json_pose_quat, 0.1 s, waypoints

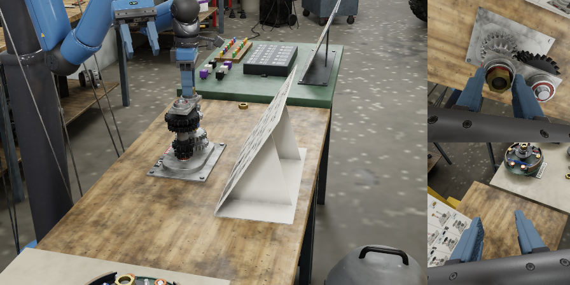R 459 -390 401, 42 -59 -68, -82 -58 0, 48. L 467 -109 213, 0 0 -100, 18 -98 0, 42. Base. Camera 948 -1503 734, -26 87 -43, 96 27 -2
{"right": {"position": [0.459, -0.390, 0.401], "rotation": [0.181, 0.815, -0.422, 0.354], "gripper": 0.048}, "left": {"position": [0.467, -0.109, 0.213], "rotation": [0.001, 0.996, 0.091, 0.000], "gripper": 0.042}, "base": [0.000, 0.000, 0.000]}

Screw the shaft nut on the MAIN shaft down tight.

{"right": {"position": [0.459, -0.390, 0.402], "rotation": [0.179, 0.816, -0.419, 0.355]}, "left": {"rotation": [0.001, 0.942, 0.335, 0.000]}, "base": [0.000, -0.001, 0.000]}
